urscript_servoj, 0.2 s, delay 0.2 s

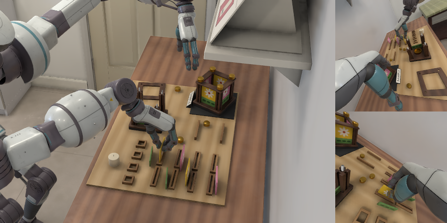R joints 138 23 -93 103 65 -71 67, 775 120 68, 4 3 -100, 95 31 5, 0, tips 21 49 153, 33 68 154, 8 68 154. L joints 24 102 25 98 124 -68 -33, 653 513 166, 0 -2 -100, -72 70 -1, 119, tips 21 14 152, 30 -130 154, 6 -130 154. Torso joints 285. Base. Camera 1351 -858 1114, -39 68 -62, 87 49 0
servoj([2.4026, 0.4076, -1.6210, 1.7890, 1.1358, -1.2354, 1.1747]) # right
rq_move(255) # right
set_thumb([0.021, 0.049, 0.153]) # right
set_index([0.033, 0.068, 0.154]) # right
set_middle([0.008, 0.068, 0.154]) # right
servoj([0.4162, 1.7881, 0.4287, 1.7041, 2.1728, -1.1941, -0.5800]) # left
rq_move(0) # left
set_thumb([0.021, 0.014, 0.152]) # left
set_index([0.030, -0.130, 0.154]) # left
set_middle([0.006, -0.130, 0.154]) # left
set_torso([0.285])
set_base([0.000, 0.000, 0.0000])

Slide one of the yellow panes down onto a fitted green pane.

servoj([2.4082, 0.4338, -1.5632, 1.7712, 1.2608, -1.1469, 0.8968]) # right
set_thumb([0.023, 0.064, 0.147]) # right
set_index([0.031, 0.061, 0.151]) # right
set_middle([0.008, 0.062, 0.151]) # right
servoj([0.4160, 1.7887, 0.4294, 1.7032, 2.1737, -1.1946, -0.5802]) # left
